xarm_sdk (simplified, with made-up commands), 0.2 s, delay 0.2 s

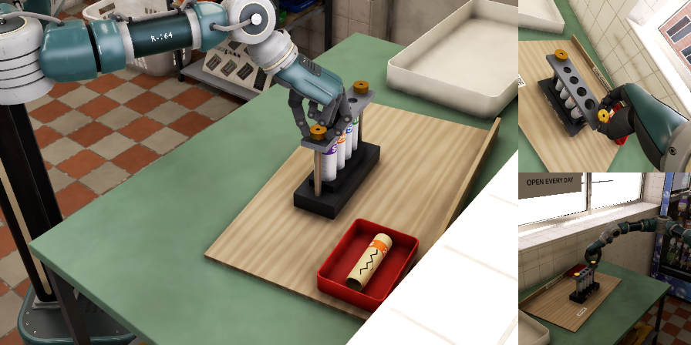R 602 -382 180, -1 -1 -100, 99 -11 -1, 20, tips 14 29 124, 24 63 125, 6 65 125, -10 41 56, -22 41 51. Base. Camera 530 -1220 748, -3 79 -61, 100 -1 -5
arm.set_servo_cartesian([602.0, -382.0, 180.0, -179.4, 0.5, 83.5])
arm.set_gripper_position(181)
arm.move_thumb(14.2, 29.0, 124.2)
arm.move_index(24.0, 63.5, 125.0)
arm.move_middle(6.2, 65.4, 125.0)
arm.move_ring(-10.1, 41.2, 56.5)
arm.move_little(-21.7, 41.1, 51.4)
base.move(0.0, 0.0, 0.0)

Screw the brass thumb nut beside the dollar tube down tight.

arm.set_servo_cartesian([603.7, -383.0, 180.5, -180.0, 0.8, 32.3])
arm.set_gripper_position(48)
arm.move_thumb(16.8, 45.2, 119.1)
arm.move_index(23.0, 57.2, 122.9)
arm.move_middle(5.7, 57.4, 122.0)
arm.move_ring(-10.2, 42.3, 55.9)
arm.move_little(-21.3, 41.0, 51.4)
